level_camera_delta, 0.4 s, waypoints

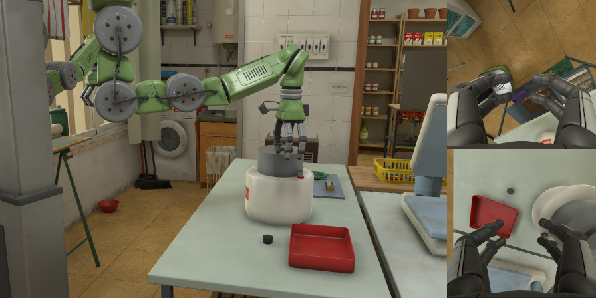R 188 252 1126, 0 100 0, -18 0 98, 58, tips 19 -37 147, 18 37 146, -18 37 147, -18 -37 147. L -521 199 1700, 0 100 0, 77 0 64, 30, tips 18 23 131, 18 -23 131, -18 -23 131, -18 23 131. Base. Camera 503, 0 21 98, 100 -1 0

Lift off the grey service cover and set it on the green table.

R503466660500465501500t500500500i500500500m500500500r500500500 L500500500500500500499t500500500i500500500m500500500r500500500 B500500500
